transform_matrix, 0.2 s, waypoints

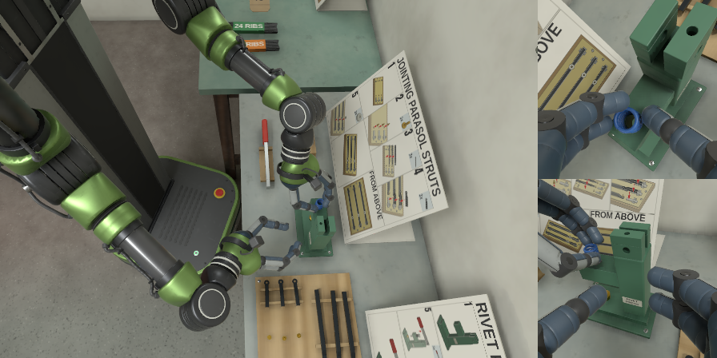R 475 -160 171, 69 62 -37, 66 -75 0, 32, tips 0 -25 145, 12 24 147, -12 24 147. L 525 -47 145, 60 -18 -78, -61 -74 -29, 16, tips 0 20 145, 12 -7 145, -12 -19 147. Base. Camera 469 -383 927, -9 41 -91, 96 29 4
right matrix: 0.280 0.663 0.694 0.475 0.247 -0.749 0.615 -0.160 0.928 -0.001 -0.373 0.171; gripper: 0.032; thumb: 0.000 -0.025 0.145; index: 0.012 0.024 0.147; middle: -0.012 0.024 0.147
left matrix: 0.525 -0.608 0.596 0.525 -0.650 -0.738 -0.180 -0.047 0.549 -0.293 -0.783 0.145; gripper: 0.016; thumb: 0.000 0.020 0.145; index: 0.012 -0.007 0.145; middle: -0.012 -0.019 0.147
base: 0.000 0.000 0.000

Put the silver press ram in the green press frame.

right matrix: 0.280 0.663 0.694 0.475 0.247 -0.749 0.615 -0.160 0.928 -0.001 -0.374 0.171; index: 0.012 0.024 0.146; middle: -0.012 0.024 0.146
left gripper: 0.031; thumb: 0.000 0.025 0.145; index: 0.012 -0.022 0.146; middle: -0.012 -0.024 0.147
